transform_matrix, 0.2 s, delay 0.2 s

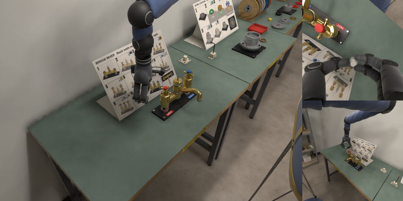R 696 -144 152, 0 1 -100, -24 97 1, 9, tips 0 -18 158, 15 13 159, -15 14 160. Camera 313 507 844, 34 -64 -69, -88 -47 0
matrix: -0.971 -0.241 0.004 0.696 -0.241 0.971 0.014 -0.144 -0.008 0.012 -1.000 0.152; gripper: 0.009; thumb: 0.000 -0.018 0.158; index: 0.015 0.013 0.159; middle: -0.015 0.014 0.160

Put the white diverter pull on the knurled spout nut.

matrix: -0.971 -0.241 -0.003 0.668 -0.241 0.971 0.007 -0.231 0.001 0.008 -1.000 0.188; gripper: 0.000; thumb: 0.000 -0.011 0.154; index: 0.015 0.006 0.156; middle: -0.015 0.006 0.156
